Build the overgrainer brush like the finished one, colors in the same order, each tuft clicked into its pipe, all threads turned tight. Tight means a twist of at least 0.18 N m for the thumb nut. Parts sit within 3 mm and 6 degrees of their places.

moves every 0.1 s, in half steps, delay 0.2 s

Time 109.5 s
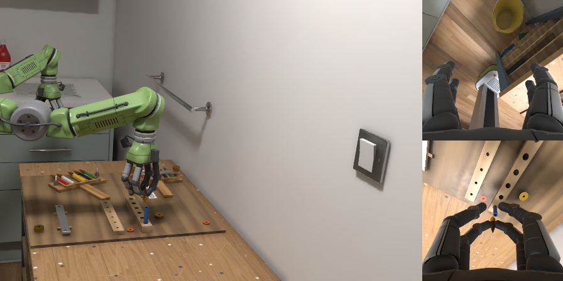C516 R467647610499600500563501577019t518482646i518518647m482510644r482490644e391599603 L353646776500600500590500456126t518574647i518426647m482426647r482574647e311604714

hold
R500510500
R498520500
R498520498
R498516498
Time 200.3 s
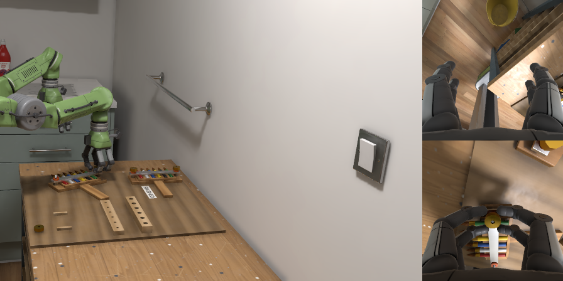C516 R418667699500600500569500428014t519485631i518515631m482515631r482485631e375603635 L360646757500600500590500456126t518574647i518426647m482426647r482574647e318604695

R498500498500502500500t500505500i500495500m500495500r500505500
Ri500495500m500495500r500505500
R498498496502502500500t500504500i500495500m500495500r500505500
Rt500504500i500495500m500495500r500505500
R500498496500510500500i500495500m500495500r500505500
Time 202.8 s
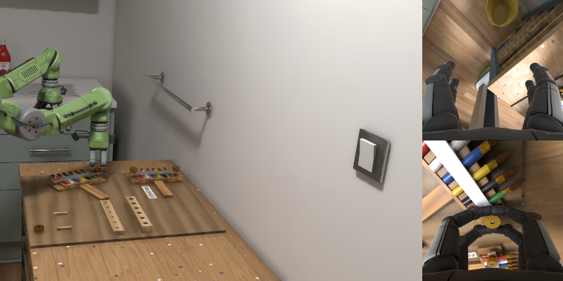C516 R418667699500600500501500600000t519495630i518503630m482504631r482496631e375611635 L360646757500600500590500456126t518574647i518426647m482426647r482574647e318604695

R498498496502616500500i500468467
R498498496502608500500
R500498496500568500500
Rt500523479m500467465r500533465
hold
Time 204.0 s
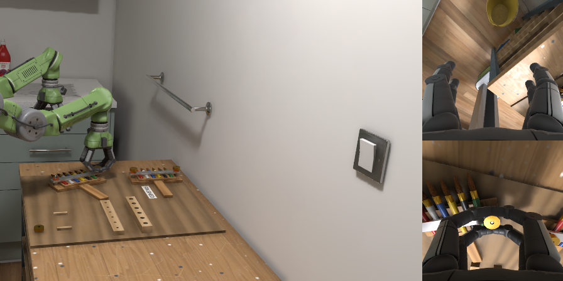C516 R418668699500600500583500556002t518489630i518507629m482508629r482492628e375612635 L360646757500600500590500456126t518574647i518426647m482426647r482574647e318604695

Rt500498500i500505501r500495501
Ri500502500r500499500
hold
hold
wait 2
R498492496 L498494498
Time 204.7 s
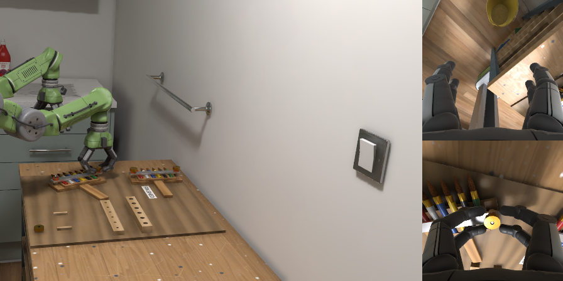C516 R418668699500600500583500556022t518481631i518519631m482519631r482481630e375612635 L360646757500600500590500456126t518574647i518426647m482426647r482574647e318604695

R500480496e502482502 L498480498e502482502
R500464498e502464502 L500464496e502466502
R498452498e502456502 L500452496e502456502
R498450496e502456502 L498448496e502454504
R498454496e502456502 L498452498e502458504
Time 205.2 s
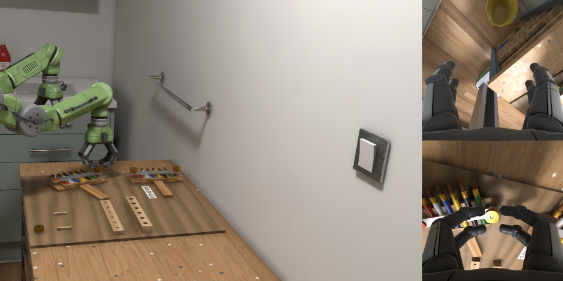C516 R418661699500600500583500556022t518481631i518519631m482519631r482481630e375606635 L360639757500600500590500456126t518574647i518426647m482426647r482574647e318598695

R498458496e502456502 L500458498e502460504
R500468496e502458500 L500468496e502466502
R500482496e502470500 L500484496e500480500
hold
hold
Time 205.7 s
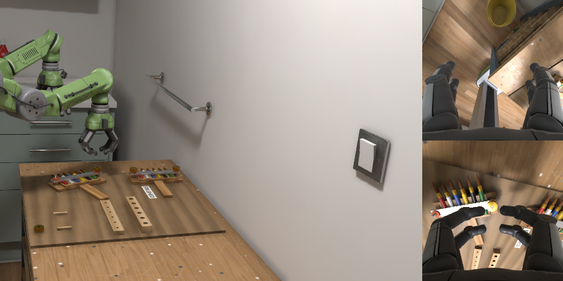C516 R418651699500600500583500556022t518481631i518519631m482519631r482481630e375596635 L360630757500600500590500456126t518574647i518426647m482426647r482574647e318588695

hold
L498496498
R497498494t500499500i500501500m500501500r500499500
R487502459500484500500t500497500i500503500m500503500r500497500
R476504412500464500500
R469506385500454500500
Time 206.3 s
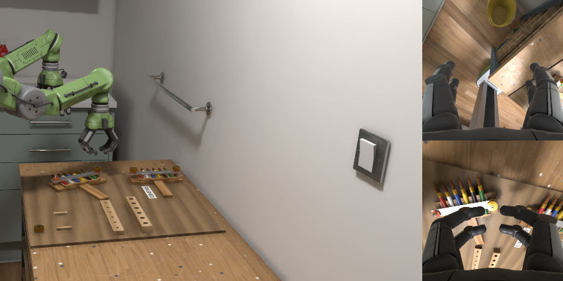C516 R418651698500600500582500558023t518481631i518520631m482519631r482480630e373599632 L360630758500600500590500456126t518574647i518426647m482426647r482574647e318588695

R466506381500452502500
R466508383500452502500
R467510385498452500500
R469510385496452500500
R469510385496450500500
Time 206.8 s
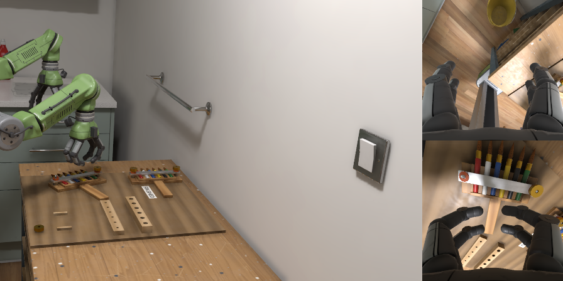C516 R409653668501600502550498587028t518478631i518522631m482522631r482478630e361616608 L360630757500600500590500456126t518574647i518426647m482426647r482574647e318588696

R469510385498450500500
R466508383498452502500
R466508383498452502500
R469510385498452500500
R472510395498456500500
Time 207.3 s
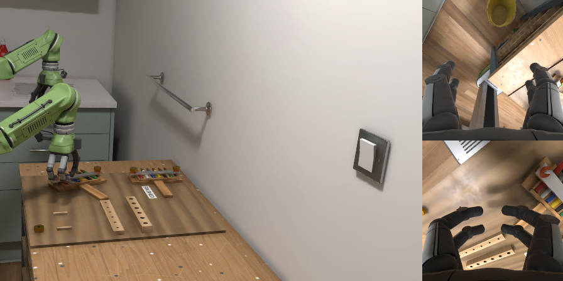C516 R401656637500600501506499600028t518478631i518522631m482522631r482478630e345620585 L360630757500600500590500456126t518574647i518426647m482426647r482574647e318588696

R473508406498462500500
R477506420498466500500
R482504434498472500500
R487504459498482500500
R494502485
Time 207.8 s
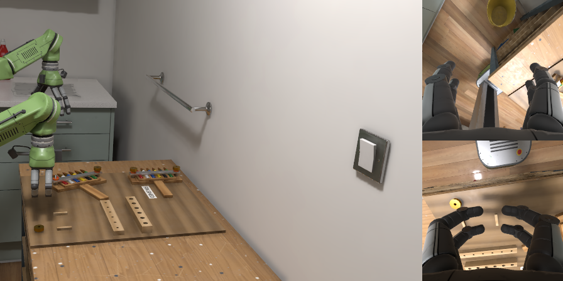C516 R394658611500600502470498595028t518478631i518522631m482522631r482478630e329618574 L360630757500600500590500456126t518574647i518426647m482426647r482574647e318588696

hold
hold
hold
hold
B500493500
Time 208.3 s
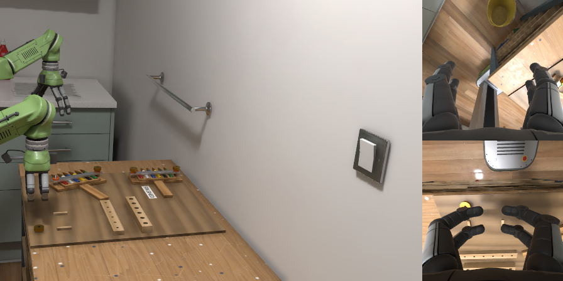C516 R393658608500600501465499594028t518478631i518522631m482522631r482478630e328618573 L360630757500600500590500456126t518574647i518426647m482426647r482574647e318588696

B500479500
B500466500
B500462500
B500467500
B500482500
